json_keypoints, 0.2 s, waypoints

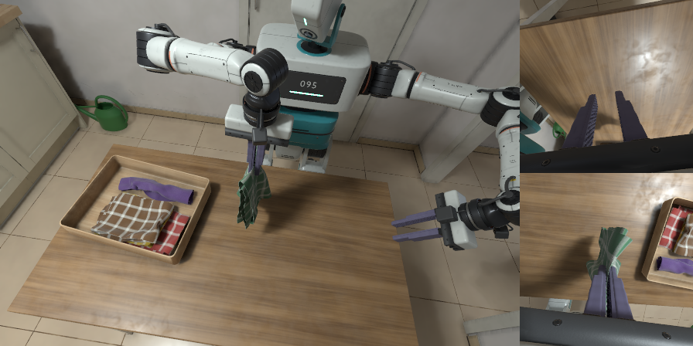R 442 -113 293, 0 -2 -100, -5 -100 2, 3. L 474 298 147, -10 -50 -86, 99 -3 -10, 31. Base. Camera 829 -77 800, -59 -3 -80, -14 99 6
{"right": {"points": [442.0, -110.1, 413.2, 443.1, -101.0, 293.0, 441.9, -124.3, 293.5]}, "left": {"points": [486.3, 358.3, 250.0, 499.3, 297.4, 144.3, 449.0, 299.2, 149.2]}, "base": [0.0, 0.0, 0.000]}

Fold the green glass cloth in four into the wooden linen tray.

{"right": {"points": [447.4, -135.0, 417.2, 448.0, -128.0, 297.0, 446.8, -148.6, 297.5]}, "left": {"points": [486.3, 358.4, 250.0, 499.2, 297.4, 144.4, 448.9, 299.1, 149.3]}, "base": [-0.2, 0.0, 0.000]}
